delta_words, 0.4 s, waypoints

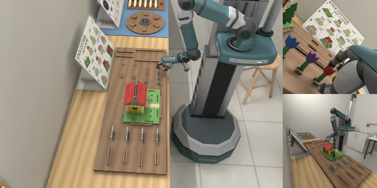R 142 1199 1233, -40 91 8, -90 -40 18, 8, tips 16 28 125, 21 75 126, 6 28 86. Base. Camera 1258, 1 76 65, 100 -1 0

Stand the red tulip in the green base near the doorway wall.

R down 1 tipaway 0 close 8t500511498i500495500m500500496 B500500500
